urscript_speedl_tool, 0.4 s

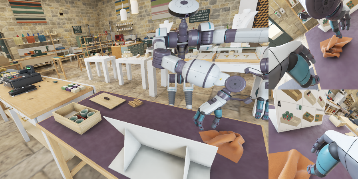R 342 506 598, -1 100 0, -100 -1 2, 44, tips 21 26 153, 30 90 154, 6 91 155. L 599 449 597, 0 100 0, 56 0 83, 44, tips 21 -26 153, 30 -90 155, 6 -90 154. Base. Camera 1421, -4 39 92, 99 11 0

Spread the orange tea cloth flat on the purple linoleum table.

speedl(in_tool([0.010, -0.029, 0.014, 0.01, 0.00, 0.02]), a=5) # right
rq_move(160) # right
set_thumb([0.000, 0.000, 0.000]) # right
set_index([0.000, 0.000, 0.000]) # right
set_middle([0.000, 0.000, 0.000]) # right
speedl(in_tool([0.000, 0.000, 0.000, 0.00, 0.00, 0.00]), a=5) # left
rq_move(162) # left
set_thumb([0.000, 0.000, 0.000]) # left
set_index([0.000, 0.000, 0.000]) # left
set_middle([0.000, 0.000, 0.000]) # left
set_base([0.000, 0.000, 0.000])
